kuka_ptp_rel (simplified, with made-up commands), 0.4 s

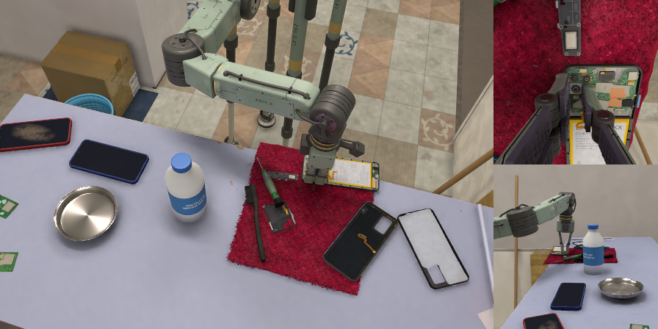R joints -16 100 -82 84 103 -100 162, 502 476 28, -6 -4 -100, -86 -51 7, 12. Torso joints 547. Camera 1045 717 886, -44 -36 -82, -64 76 1

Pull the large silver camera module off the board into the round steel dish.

PTP_REL {A1 0.62, A2 4.26, A3 -1.79, A4 0.58, A5 3.25, A6 2.16, A7 -0.25}
GRIP(10.2)
SET_torso({t1 -0.9})
